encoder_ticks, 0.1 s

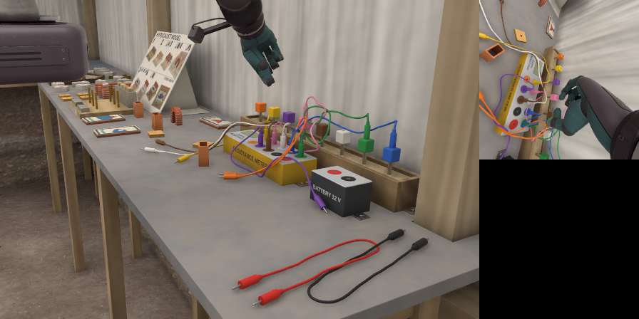R joints -8 39 -14 118 -64 -33 -6, 542 38 195, 43 -24 -87, 40 92 -5, 10, tips 17 29 106, 18 65 108, 6 43 74, -10 41 64, -22 40 58. Torso joints 868. Base. Camera 28 -824 352, 43 85 -31, 89 -45 1
1952,2491,1889,3386,1319,1668,1980,10,17,29,106,18,65,108,6,43,74,-10,41,64,-22,40,58,868,0,0,2048

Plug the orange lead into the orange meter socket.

1989,2486,1836,3363,935,1606,2366,10,17,29,106,18,65,108,6,43,74,-10,41,65,-21,40,59,868,0,0,2048
